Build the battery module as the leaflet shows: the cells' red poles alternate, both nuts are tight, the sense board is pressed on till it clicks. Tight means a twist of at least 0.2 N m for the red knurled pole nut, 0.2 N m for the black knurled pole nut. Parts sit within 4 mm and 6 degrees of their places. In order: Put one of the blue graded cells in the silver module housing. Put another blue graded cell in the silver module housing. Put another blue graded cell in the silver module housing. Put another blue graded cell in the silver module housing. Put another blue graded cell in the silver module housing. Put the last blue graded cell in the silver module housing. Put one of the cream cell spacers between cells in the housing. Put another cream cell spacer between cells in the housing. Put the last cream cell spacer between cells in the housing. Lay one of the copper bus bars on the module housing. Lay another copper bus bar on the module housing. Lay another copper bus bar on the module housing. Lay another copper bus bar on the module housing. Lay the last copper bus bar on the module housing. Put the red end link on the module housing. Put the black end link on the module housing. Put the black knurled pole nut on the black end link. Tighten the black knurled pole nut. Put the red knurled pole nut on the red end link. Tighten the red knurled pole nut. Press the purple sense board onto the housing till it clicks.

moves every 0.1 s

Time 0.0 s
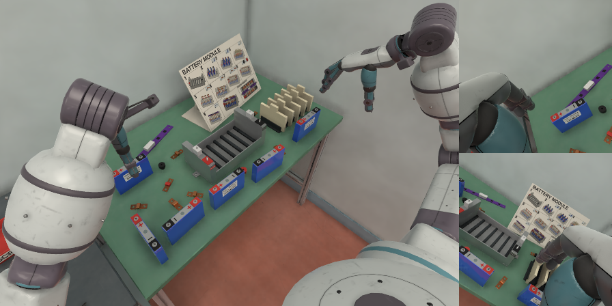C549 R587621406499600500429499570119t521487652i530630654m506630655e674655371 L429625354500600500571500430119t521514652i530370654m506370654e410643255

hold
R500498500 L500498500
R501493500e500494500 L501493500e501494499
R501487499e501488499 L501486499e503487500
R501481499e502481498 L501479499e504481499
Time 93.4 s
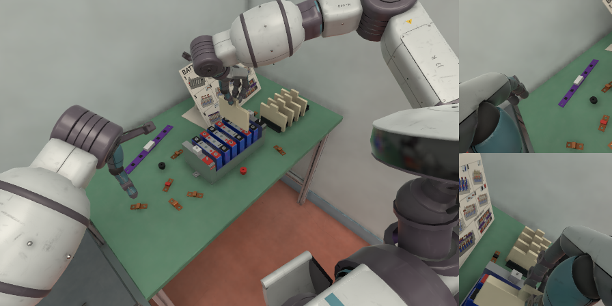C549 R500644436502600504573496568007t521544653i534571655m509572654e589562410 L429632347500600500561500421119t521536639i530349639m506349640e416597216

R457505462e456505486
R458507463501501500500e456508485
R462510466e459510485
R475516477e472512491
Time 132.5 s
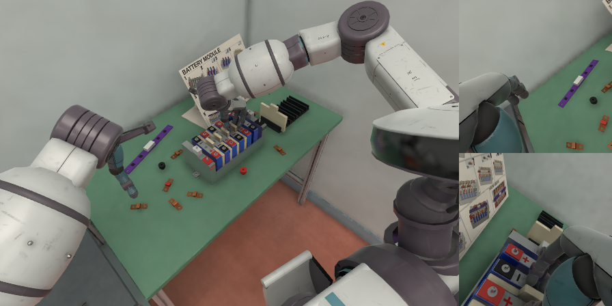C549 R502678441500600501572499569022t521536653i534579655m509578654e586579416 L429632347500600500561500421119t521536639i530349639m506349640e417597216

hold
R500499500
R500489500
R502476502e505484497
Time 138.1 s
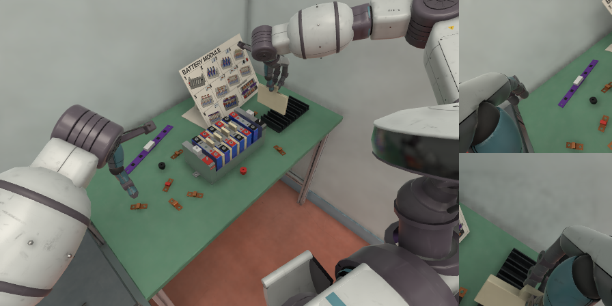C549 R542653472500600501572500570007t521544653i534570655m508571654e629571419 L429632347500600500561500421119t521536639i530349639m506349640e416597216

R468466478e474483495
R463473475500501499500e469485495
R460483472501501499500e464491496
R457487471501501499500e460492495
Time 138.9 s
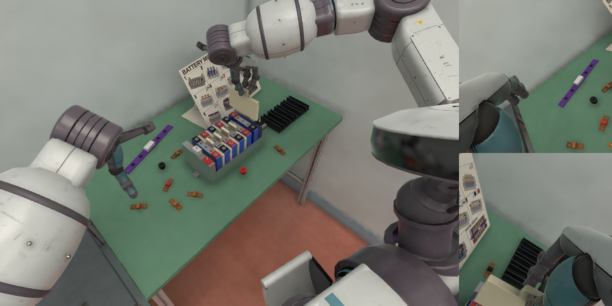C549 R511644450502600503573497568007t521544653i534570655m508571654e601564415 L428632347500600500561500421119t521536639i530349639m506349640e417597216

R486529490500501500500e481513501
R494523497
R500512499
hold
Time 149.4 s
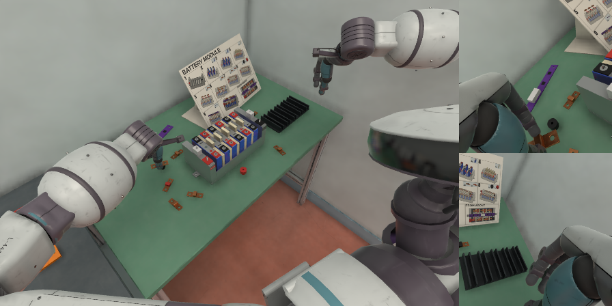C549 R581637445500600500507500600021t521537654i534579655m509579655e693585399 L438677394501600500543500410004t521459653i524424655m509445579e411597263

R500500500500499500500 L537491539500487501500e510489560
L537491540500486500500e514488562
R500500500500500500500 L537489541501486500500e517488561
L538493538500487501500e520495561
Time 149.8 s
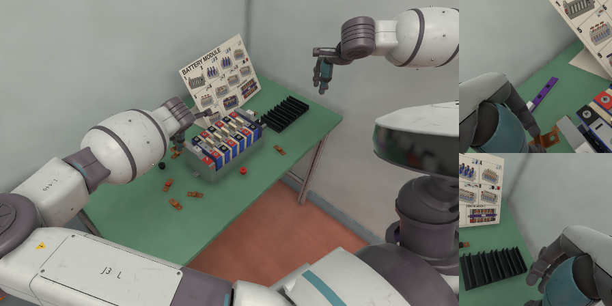C549 R581637445500600500507500600021t521537654i534579655m509579655e693583399 L453673410501600500560500420004t521459653i524424655m509445579e416593288

L537491539500487501500e523494559
L535493538500487501500e526493557
L532500533500489501500e526497551
L521509521500493501500e518504534
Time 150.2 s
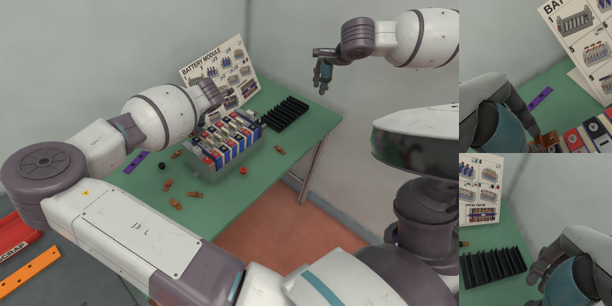C549 R581637444500600500507500600021t521537654i534579655m509579655e693584399 L467671425500600500574500432004t521459653i524424655m509445579e426591311

L509515510e508508516
L501513502501499500500e502507505
hold
hold
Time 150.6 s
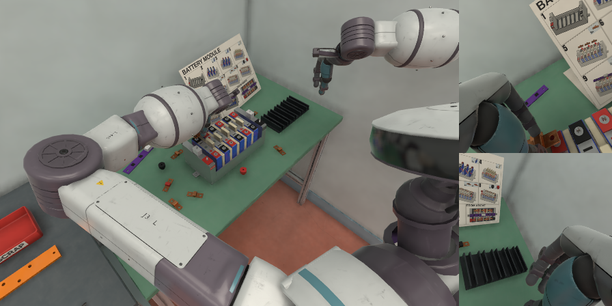C549 R580637444500600500507500600021t521537654i534579655m509579655e693584399 L469675428500600501576501435004t521459653i524424655m509445579e428594315

hold
L500500500
hold
L499502500
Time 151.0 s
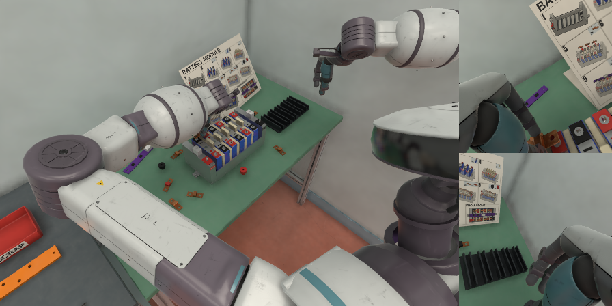C549 R581637445500600500507500600021t521537654i534579655m509579655e693584399 L470675428499600501576501435004t521459653i524424655m509445579e428594315

L500506500500500499500
L500510500
L500512500
L500510500
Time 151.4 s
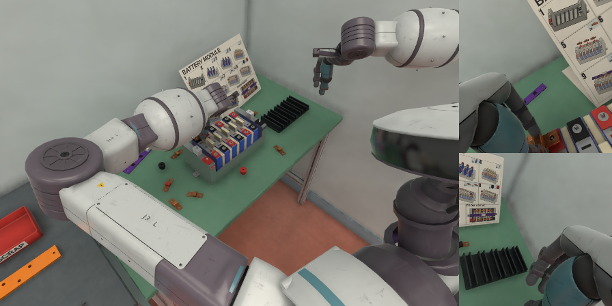C549 R581637444500600500507500600021t521537654i534579655m509579655e693584399 L470679428500600501576500435004t521459653i524424655m509445579e428596315

hold
hold
L500502500499501500500
hold
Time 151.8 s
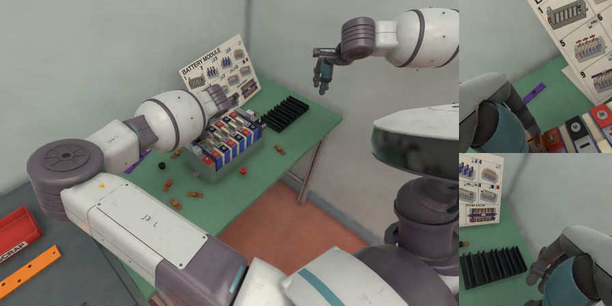C549 R581637444500600500507500600021t521537654i534579655m509579655e693584399 L470679428500600500575500434004t521458653i524424655m509445579e428596316

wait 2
L499502500t501493498i501507498
L499501501t500501500i500501500
Li500499500
hold
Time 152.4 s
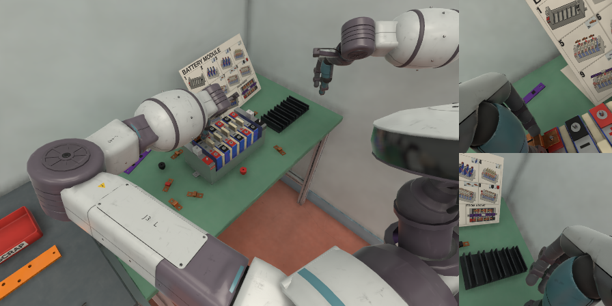C549 R581637444500600500507500600021t521537654i534579655m509579655e693584399 L470679428500600500575500434006t521461653i523423655m509445579e428596316

L499501500t500500499i500499500
Lt500501500i500499500
Lt500502500i499497500
hold
Li500499500
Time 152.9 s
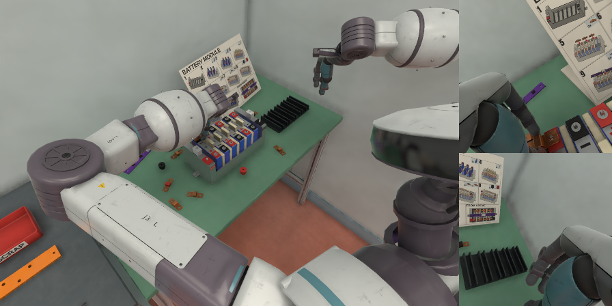C549 R581637444500600500507500600021t521537654i534579655m509579655e693584399 L469680428500600500575500434010t521463653i523420655m509445579e428597316

Lt500501500m500502504
L500498500m500500505
L500489500m500500504e501492500
L500478498500501500500m500500508e499485495
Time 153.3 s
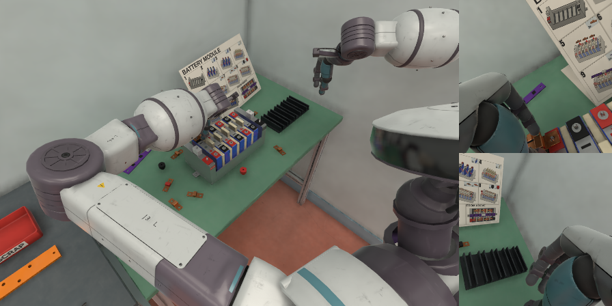C549 R581637444500600500507500600021t521537654i534579655m509579655e693584399 L469678428500600500575500434010t521463653i523420655m509445584e428595315

L499467489500506500500e492483482
L498464477500512500500m500500506e485483468
L496473463500520500500e477488451
L495485454500525500500m500500502e473497440
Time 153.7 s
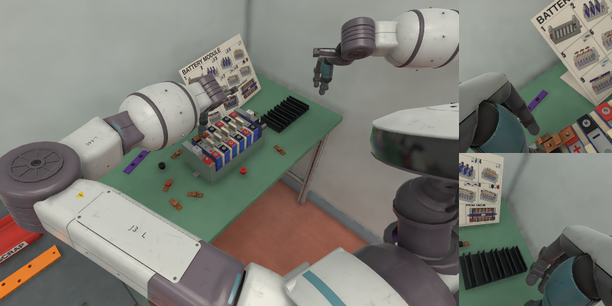C549 R581637445500600500507500600021t521537654i534579655m509579655e693584399 L469665420500600500563500423010t521463653i523420655m509446591e423589303

L494495449500528499500e474504434
L495501449499529499500e477507433
L495507451499529499500e482510435
L496515452499528499500e486514438
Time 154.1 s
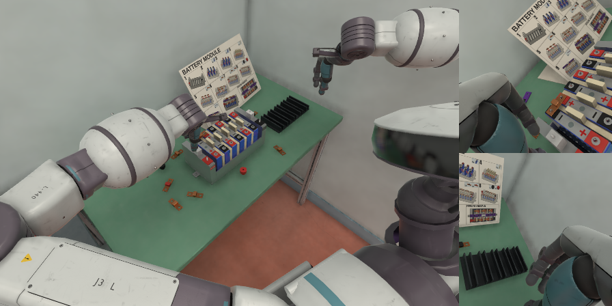C549 R580637444500600500507500600021t521537654i534579655m509579655e693583399 L467665399499600500528500404010t521463653i523420655m509446592e413591277

L496525455500525499500e490516445
L496534461500522499500
L497543471499517499500
L497548481499511499500
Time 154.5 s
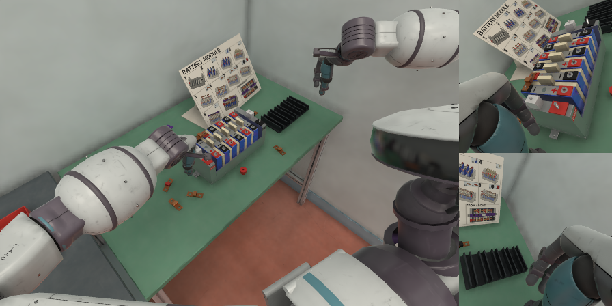C549 R581636444500600500507500600021t521537654i534579655m509579655e693584399 L465677383499600500497500400010t521463653i523420655m509446592e410598258

L498552489499506499500e499518497
L499549495500503499500
L500537499
L501526499
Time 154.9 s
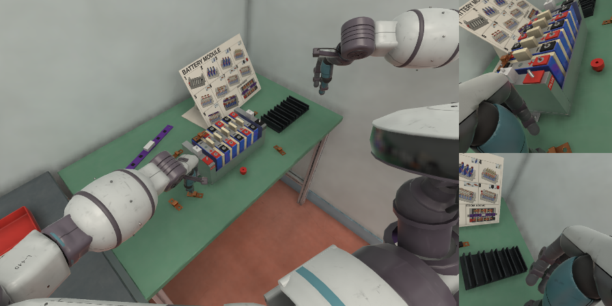C549 R581637445500600500507500600021t521537654i534579655m509579655e693584399 L465697380500600500491500400010t521463653i523420655m509446593e410606258

L500512500500500500500
L500505500
hold
hold
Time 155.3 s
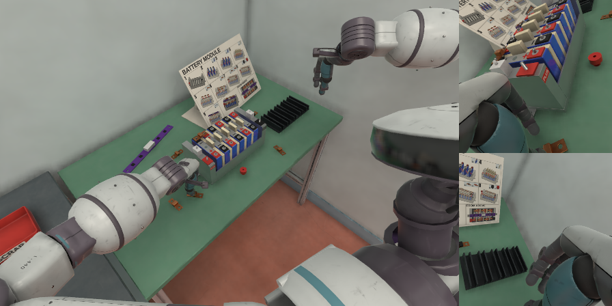C549 R581637444500600500507500600021t521537654i534579655m509579655e693584399 L465700380500600500491500400010t521463653i523420655m509446593e410608259

L500510499t501502500i500499500
L500520499t501504500i500497500
L501524499i499497500e500509505
L500519500t500502500e500506504
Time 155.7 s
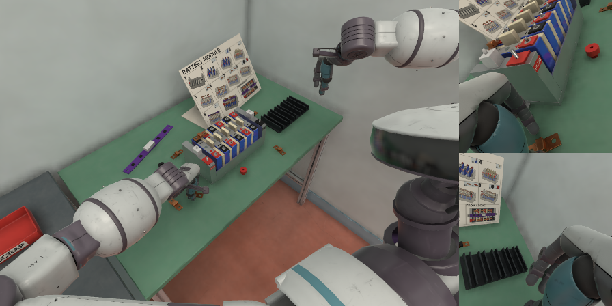C549 R581637444500600500507500600021t521537654i534579655m509579655e693584399 L465707380500600500491500400015t522467653i523417655m509446593e410610260

L500511500
hold
Li500499500
hold
Lt500498500i500502500
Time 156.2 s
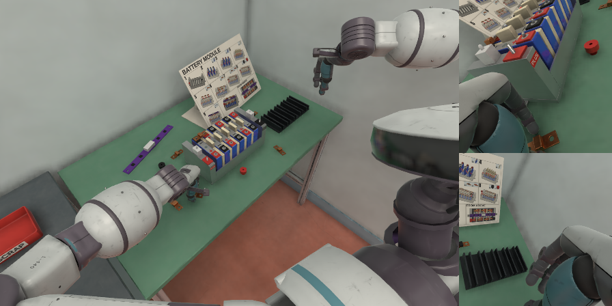C549 R581637444500600500507500600021t521537654i534579655m509579655e693584399 L465709380500600500491500400015t521467653i523417655m509446593e410611260

Lt500495500i501505500
hold
Lt500496500i501506500
Lt500496500i501506500
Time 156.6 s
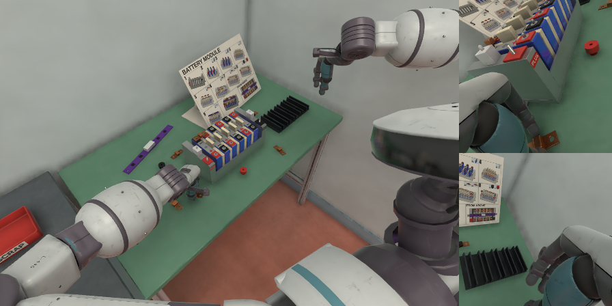C549 R581637444500600500507500600021t521537654i534579655m509579655e693584399 L465708380500600500491500400008t522462653i523421655m509446593e410611260

Lt500496500i501506500
Lt500496500i501507500
L500501499t500498499i501506498
L500496499t500493498i501510497m500500497
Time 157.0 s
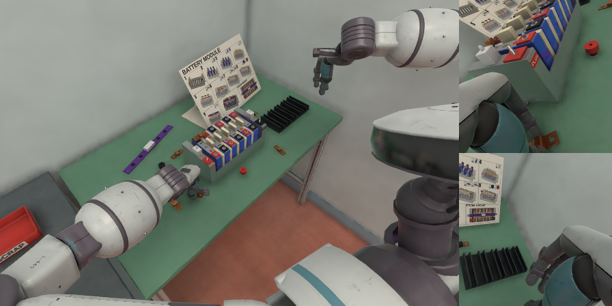C549 R581637444500600500507500600021t521537654i534579655m509579655e693584399 L465708380500600500491500400005t522461653i524424655m509446592e410611260

L500488499t501487496i502514495m500501496
L500482500t501485495m500500496
L501482500t501484496i502514496m500500496
L500488500m500500496
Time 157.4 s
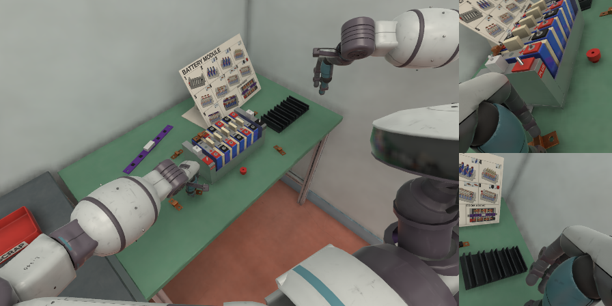C549 R581637444500600500507500600021t521537654i534579655m509579655e693584399 L465702380500600500491500400004t521459653i524425655m509446587e410609259

Lt502486496m500500496
Lm500500496
hold
L500498500m500500496
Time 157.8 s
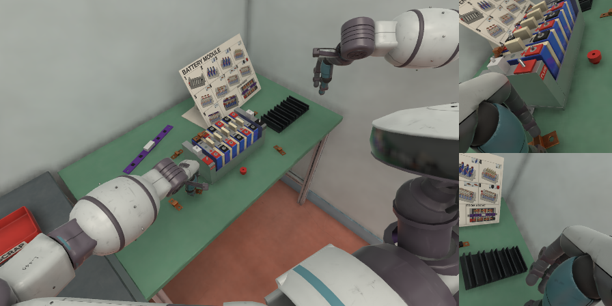C549 R581637444500600500507500600021t521537654i534579655m509579655e693584399 L465701380500600500491500400004t521459653i524424655m509446582e410608259

L501488500
L501475500500499500500e500487496
L501460502m500498498e500482494
L502451504500498500500e501478497
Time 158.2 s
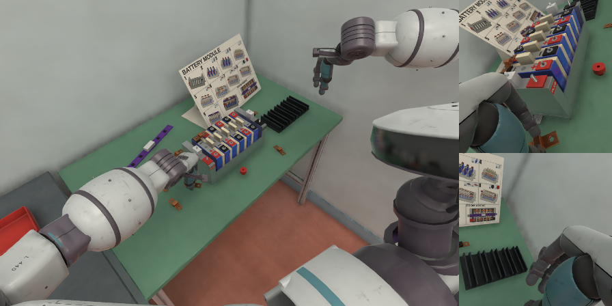C549 R581637444500600500507500600021t521537654i534579655m509579655e693584399 L465689380500600500492500400004t521459653i524425655m509445579e410604257

L505448511500496500500e501478504
L509451519500493500500e502479516
L514456531499489500500e504479534
L518467539499486500500e507480549
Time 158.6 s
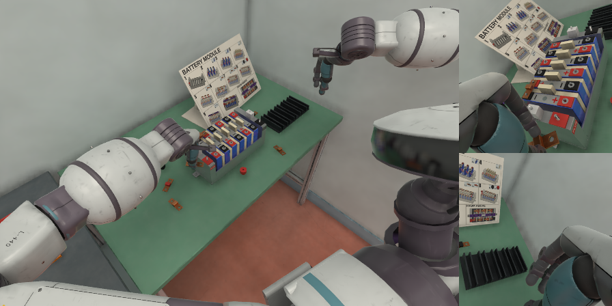C549 R581636444500600500507500600021t521537654i534579655m509579655e693584399 L469670389501600500504500400005t521459653i524425655m509444578e411596263

L521479547500484500500e511485560
L522488550500482501500e514489565
L523496551500481501500e518491568
L523500551500481501500e523492568
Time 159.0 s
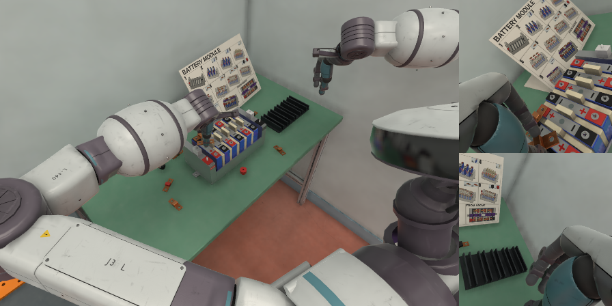C549 R581637444500600500507500600021t521537654i534579655m509579655e693584399 L478666410501600499530499404005t521459653i524425655m509444578e417590289

L523503551501481501500e527496567
L523504552501481501500e532500565
L524504552501481501500e535500563
L524503552501481501500e539501561
